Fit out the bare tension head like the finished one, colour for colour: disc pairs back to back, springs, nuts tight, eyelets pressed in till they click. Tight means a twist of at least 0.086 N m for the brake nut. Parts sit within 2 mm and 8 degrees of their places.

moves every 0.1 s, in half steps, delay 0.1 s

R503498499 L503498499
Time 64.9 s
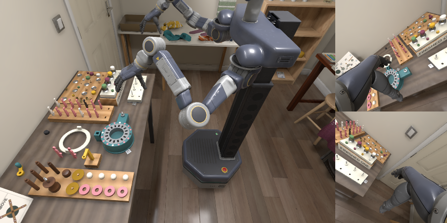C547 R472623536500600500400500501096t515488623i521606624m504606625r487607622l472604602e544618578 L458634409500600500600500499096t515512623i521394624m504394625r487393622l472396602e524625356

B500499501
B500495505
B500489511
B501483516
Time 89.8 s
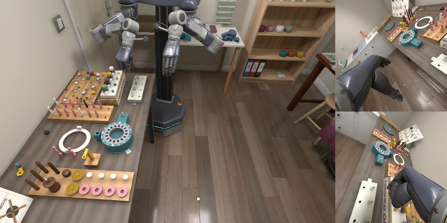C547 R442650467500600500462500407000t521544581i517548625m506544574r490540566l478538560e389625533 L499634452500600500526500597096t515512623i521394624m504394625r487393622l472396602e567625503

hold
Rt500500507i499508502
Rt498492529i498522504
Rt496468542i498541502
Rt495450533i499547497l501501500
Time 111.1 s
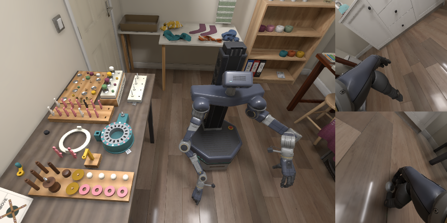C547 R566912377500600500465500406019t517523606i517570607m506544574r490540566l479539560e535810446 L670769365500600500494500600096t515512623i521394624m504394625r487393622l472396602e719760435

Ri500495500
Ri500495500
Ri500495500
Ri501495500
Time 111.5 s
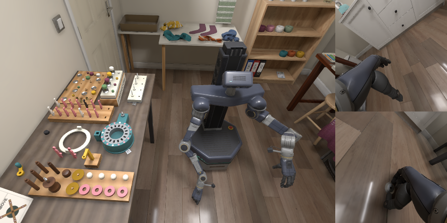C547 R566912377500600500465500406020t517519606i518564608m506543574r490540566l479539560e535810446 L670769366500600500494500600096t515512623i521394624m504394625r487393622l472396602e719760435

Rt499501500i500499500
Rt500504499i501498498m500500498r500500499l500500499
Rt500505499i500497498m500500497r500500497l501500497
R500496500m500500497
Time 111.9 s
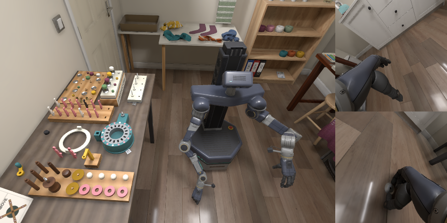C547 R566912377500600500465500406020t516519607i518563608m506543574r490540566l478539559e535810446 L670769365500600500494500600096t515512623i521394624m504394625r487393622l472396602e719760435

R500488500m500500497r500500497l501501497
R500472500t499502499i501495498m500500497r500500497e480492498
R501456498m500500497l500500498
R501436498m500500497r500500497l500500498
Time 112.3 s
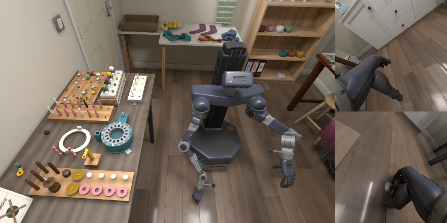C547 R567909377500600500465500406018t517521607i517565608m506544570r490540562l479540556e533809447 L670769365500600500494500600096t515512623i521394624m504394625r487393622l472396602e719760435

R504414497
R508402498m500500497r500501498l500501498e457476499
R514398496502498501500
R520398493502496501500
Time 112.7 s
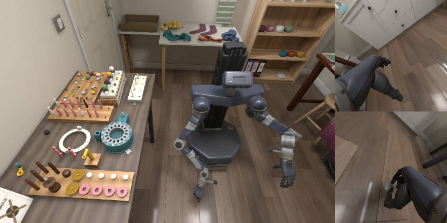C547 R568892376500600500465500406018t517521607i518565608m506544566r490540559l478540553e524806448 L670769366500600500494500600096t515512623i521394624m504394625r487393622l472396602e719760435

R524400490500494500500m500501499r500501499e479474479
R529402489500494500500e486474472
R535404487e496476466
R540404485500496500500e503474461
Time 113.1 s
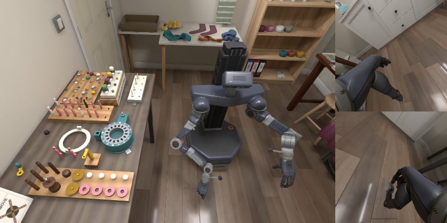C547 R573870374500600500468500405019t517521607i518565608m506544564r490541558l478541553e518800445 L670769365500600500494500600096t515512623i521394624m504394625r487393622l472396602e719760435

R540406485500494500500e510472457
R540406485500494500500e513472455
R543406485500496500500e520472452
R543406485500496500500e523468449
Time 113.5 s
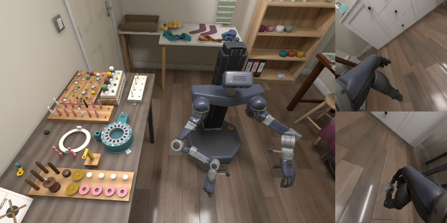C547 R581849371500600500472500404019t517521607i518565608m506545564r490542558l478541553e520794436 L670769365500600500494500600096t515512623i521394624m504394625r487393622l472396602e719760435

R543406485500494500500e525464450
R543406485500494500500e527460451
R543408485501496498500e531458451
R541408484500496500500e533456452
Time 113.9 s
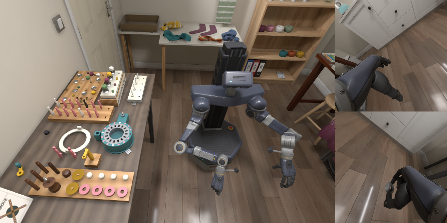C547 R591828368500600500476500403019t517521607i518565608m506545564r490542558l478541553e525786424 L670769365500600500494500600096t515512623i521394624m504394625r487393622l472396602e719760435

R541406484500496500500e537452454
R543406485500494500500e538448457
R542406486500494500500e540446460
R540408485500496500500e542448466
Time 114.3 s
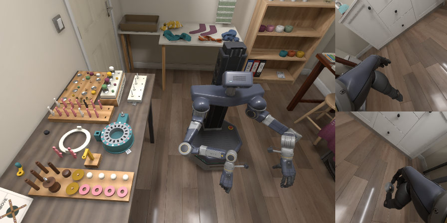C547 R600807364500600500479500402019t517521607i518565608m506545564r490542558l478541553e533775414 L670769365500600500494500600096t515512623i521394624m504394625r487393622l472396602e719760435

R540408485500496500500e544446470
R535420487500496500500e539450476
R526436489498496499500e529462484
R517460494e518478492
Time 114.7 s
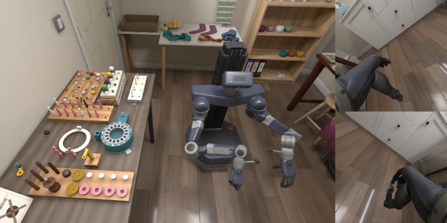C547 R609788361499600501482501402019t517521607i518565608m506545564r490542558l478541553e543763407 L670769366500600500494500600096t515512623i521394624m504394625r487393622l472396602e719760435

R507482499e509488496
hold
hold
hold
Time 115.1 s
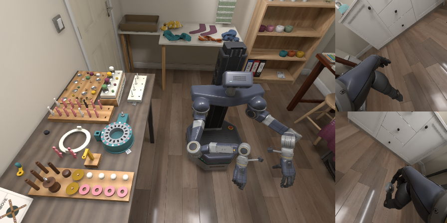C547 R612783360500600500483500401019t517521607i518565608m506545564r490542558l478541553e545760406 L670769365500600500494500600096t515512623i521394624m504394625r487393622l472396602e719760435

hold
hold
R497500501
hold
R499500502
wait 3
R499496502 L499496502
R499490502e500492500 L499490502e500490500
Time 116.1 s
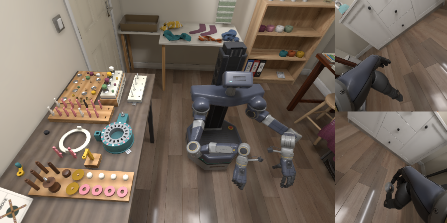C547 R611783360500600500483500401019t517521607i518565608m506545564r490542558l478541553e545760406 L670769365500600500494500600096t515512623i521394624m504394625r487393622l472396602e719760435

R499482502e500484500 L499482502e500482500
R500476500e500478500 L499476502e500476500
R500472500e500472500 L500470500e500472500
R499464502e500466500 L500464500e498466499
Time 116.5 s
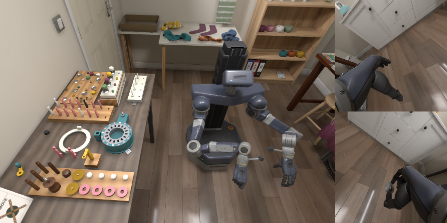C547 R611780360500600500483500401019t517521607i518565608m506545564r490542558l478541553e545757406 L670766366500600500494500600096t515512623i521394624m504394625r487393622l472396602e719757435

R499458502e500462500 L499460502e498462499
R497454501e503460499 L499454502e499458497
R499454502e503460499 L499452502e497458496
R499454502e503458499 L499454502e497458496
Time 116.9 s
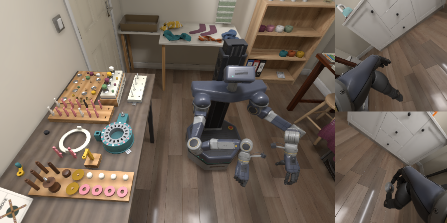C547 R611771360500600500483500401019t517521607i518565608m506545564r490542558l478541553e545749406 L670757365500600500494500600096t515512623i521394624m504394625r487393622l472396602e719748435

R500460500e502462501 L499460502e498464499
R500458500e502460501 L499458502e498460499
R499456502e500458500 L497456501e500458500
R499456502e500458500 L499458502e500458500
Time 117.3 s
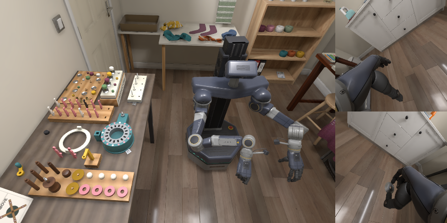C547 R611762360500600500483500401019t517521607i518565608m506545564r490542558l478541553e545739406 L670748366500600500494500600096t515512623i521394624m504394625r487393622l472396602e719739434

R499460502e500460500 L500458500e500460500
R499458502e500460500 L499458502e498460499
R499456502e500458500 L499456502e498460499
R499454502e500458500 L499454502e498458499
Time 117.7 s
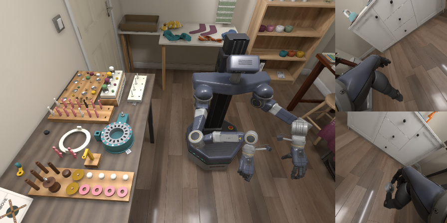C547 R611752360500600500483500401019t517521607i518565608m506545564r490542558l478541553e545730406 L670738365500600500494500600096t515512623i521394624m504394625r487393622l472396602e719730434

R499458502e500458500 L499458502e498458499
R499458502e500458500 L499458502e498458499
R499454502e503458499 L499454502e498456499
R499456502e502458501 L499454502e498456499
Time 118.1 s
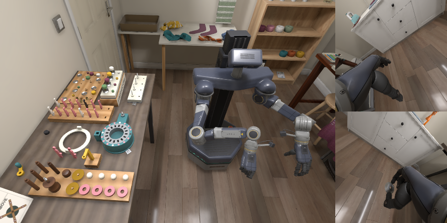C547 R611743360500600500483500401019t517521607i518565608m506545564r490542558l478541553e545720406 L670729366500600500494500600096t515512623i521394624m504394625r487393622l472396602e719720434

R499456502e500456500 L499456502e498456499
R498454499e500456500 L499454502e498456499
R500452500e503454499 L499452502e499454497
R499460502e500460500 L497460501e498460499
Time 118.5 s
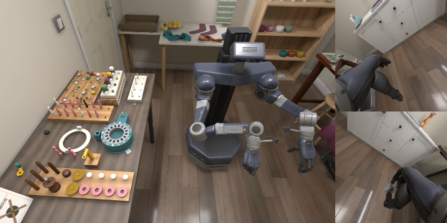C547 R611733360500600500483500401019t517521607i518565608m506545564r490542558l478541553e545711406 L670719366500600500494500600096t515512623i521394624m504394625r487393622l472396602e719710434

R499458502e500460500 L499460502e498460499
R499458502e500460500 L499458502e498460499
R499456502e503460499 L499454502e498458499
R499456502e502458501 L499454502e498456499
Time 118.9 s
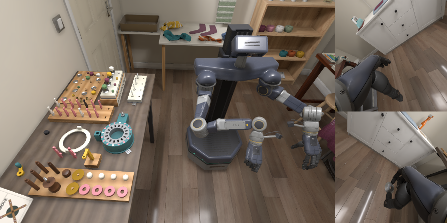C547 R611723360500600500483500401019t517521607i518565608m506545564r490542558l478541553e545701406 L670710365500600500494500600096t515512623i521394624m504394625r487393622l472396602e719701434

R499454502e500456500 L499454502e498456499
R499454502e500456500 L499456502e498456499
R499456502e500456500 L499456502e498458499
R499454502e500456500 L499454502e498456499
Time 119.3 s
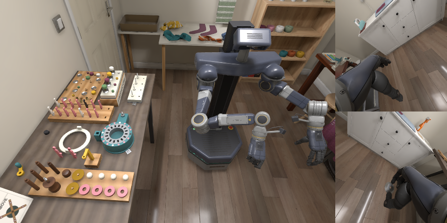C547 R611714360500600500483500401019t517521607i518565608m506545564r490542558l478541553e545692406 L670700365500600500494500600096t515512623i521394624m504394625r487393622l472396602e719691434

R499456502e500458500 L499454502e498456499
R499456502e500458500 L499456502e498456499
R499454502e500456500 L499454502e498456499
R499454502e500456500 L499454502e498456499
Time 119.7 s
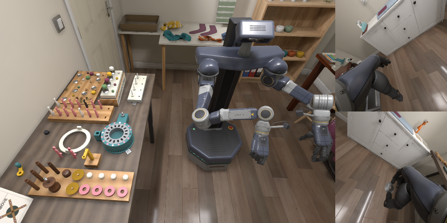C547 R611704360500600500483500401019t517521607i518565608m506545564r490542558l478541553e545682406 L670690365500600500494500600096t515512623i521394624m504394625r487393622l472396602e719682435

R499452502e500456500 L499452502e499454497
R498458504e500460500 L498458504e498458499
R499458502e500460500 L499460502e498460499
R497458501e500460500 L499458502e498460499
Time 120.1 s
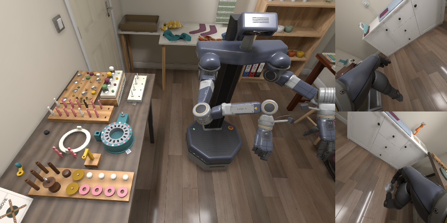C547 R611694360500600500484500401019t517521607i518565608m506545564r490542558l478541553e545672406 L670681365500600500494500600096t515512623i521394624m504394625r487393622l472396602e719672434

R499460502e500462500 L499460502e498462499
R499468502e499464502 L498466504e500464500
R499474502t498501498r500501499e499470502 L499474502e499470502
R499478502e500478500 L499480502e501478503
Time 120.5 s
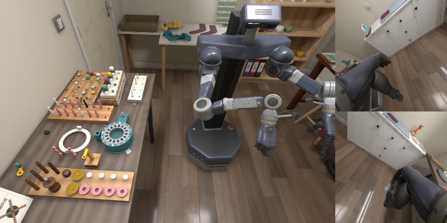C547 R611686360500600500484500401019t517521607i518565608m506545564r490542558l478541553e545664406 L670672365500600500494500600096t515512623i521394624m504394625r487393622l472396602e719663435

R498486504e500488500 L499486502
L499490502
R497496501
hold
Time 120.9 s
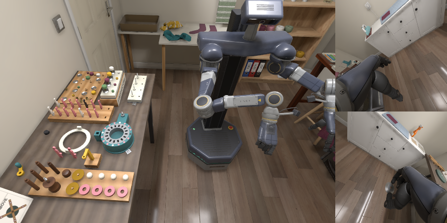C547 R611683360500600500483500401019t516520606i518565608m506545564r490542557l478541552e545661406 L670670365500600500494500600096t515512623i521394624m504394625r487393622l472396602e719660435

R499496502
hold
hold
R499494502 L499494502
R499482502e500482500 L499482502e496486498
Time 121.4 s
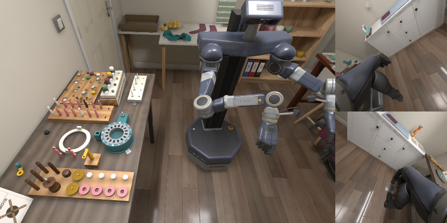C547 R611683360500600500483500401019t516520606i518565608m506545564r490542557l478541552e545661406 L670669365500600500494500600096t515512623i521394624m504394625r487393622l472396602e719660435

R499468502e500466500 L498468504e498470499
R498456504e500458500 L498456504e498458499
R498448504e503454499 L498448504e497452496
R499444502e504452497 L497444501e496450495
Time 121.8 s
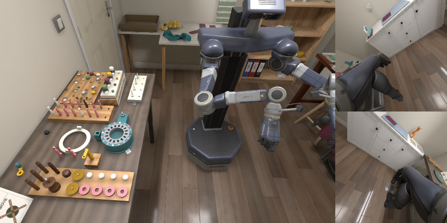C547 R611675360500600500483500401019t516520606i518565608m506545564r490542557l478541552e545654406 L670662365500600500494500600096t515512623i521394624m504394625r487393622l472396602e719654435

R499452502e503456499 L497452501e497456496
R499458502t501502500e500460500 L499458502e498460499
R499458502e500458500 L499458502e498458499
R499454502e500458500 L499454502e498456499
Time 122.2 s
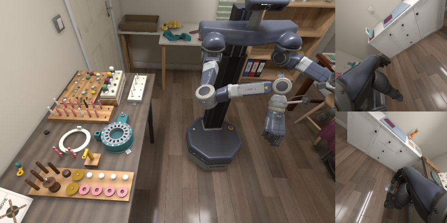C547 R611665360500600500483500401019t516520607i518564608m506545564r490542557l478541552e545644406 L670651365500600500494500600096t515512623i521394624m504394625r487393622l472396602e719644434

R499452502e503456499 L498452504e498456499
R498454504e500456500 L498454504e498456499
R498456504t499501498i501496498e500456500 L499456502e498456499
R497462501t499500499m500500502r500500502l500500501e500460500 L499462502e500460500
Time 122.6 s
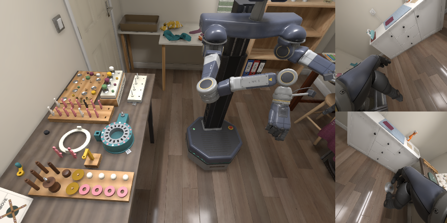C547 R611655360500600500483500401019t517521607i518564608m506545564r490542557l478541552e545634406 L670641365500600500494500600096t515512623i521394624m504394625r487393622l472396602e719634434

R499474502i501497498r500499502e499470502 L499474502e501470503
R499488502m500499503r500499502l501500502 L499488502
Ri500497499
hold
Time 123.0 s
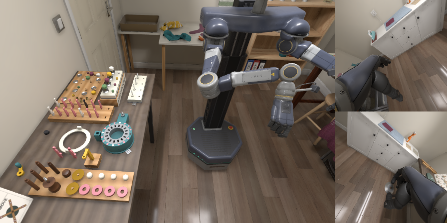C547 R611651360500600500483500401019t516520607i518564607m506544567r490541559l479541554e545628406 L670637365500600500494500600096t515512623i521394624m504394625r487393622l472396602e719628435

hold
hold
hold
B497497499
B491492497
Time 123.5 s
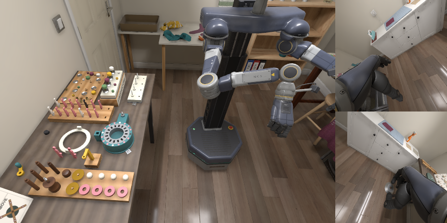C547 R611651360500600500483500401019t516520607i518564608m506544568r490541560l479541554e545628406 L670637365500600500494500600096t515512623i521394624m504394625r487393622l472396602e719628435

B483487494
B476481492
B469475490
B464471488
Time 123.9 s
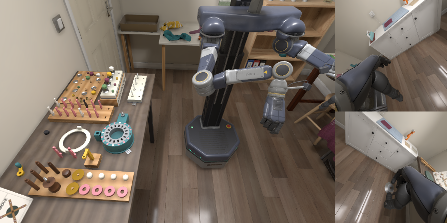C547 R604651366500600500482500402019t516520607i518564608m506544568r490541560l479541554e538628414 L663637370500600500496500600096t515512623i521394624m504394625r487393622l472396602e712628440

B459468485
B455464484
B451461483
B449459483
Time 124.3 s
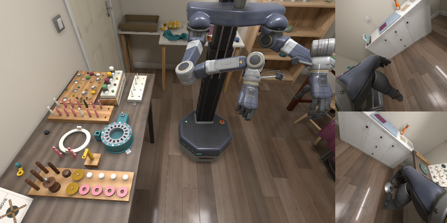C547 R583651384500600500478500403019t516520607i518564608m506544568r490541560l479541554e519628434 L642637385500600500500500600096t515512623i521394624m504394625r487393622l472396602e694628452

B447458482
B447458482
B447459482
B449460482
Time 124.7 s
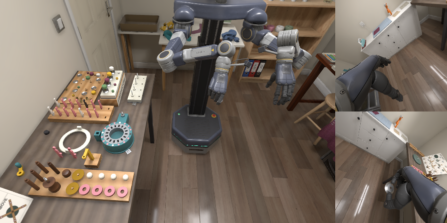C547 R556651408500600500472500404019t516520607i518564608m506544568r490541560l479541554e496628461 L615637407500600500506500600096t515512623i521394624m504394625r487393622l472396602e672628470

B451461483
B455464484
B459467486
B464471488
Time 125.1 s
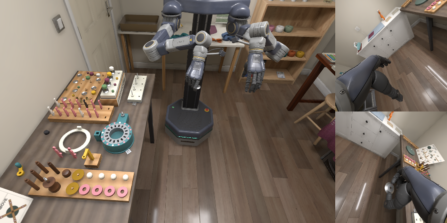C547 R533651432500600500467500405019t516520607i518564608m506544568r490541560l479541554e476628488 L592637427500600500511500599096t515512623i521394624m504394625r487393622l472396602e652628488

B470476490
B476481492
B483486494
B490492496
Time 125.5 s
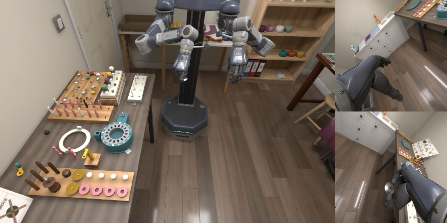C547 R519651448500600500464500407019t516520607i518564608m506544568r490541560l479541554e464628506 L578637441500600500514500599096t515512623i521394624m504394625r487393622l472396602e640628500

L502500501 B497496498
B500491497
B500479494
R493498505 B500466491
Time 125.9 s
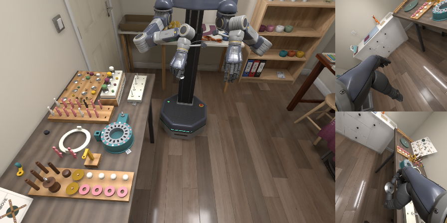C547 R516651451500600500464500407019t516520607i518564608m506544568r490541560l479541554e460628510 L575637444500600500515500599096t515512623i521394624m504394625r487393622l472396602e635628502

B500454488
B499446484
B499440483
B499439483
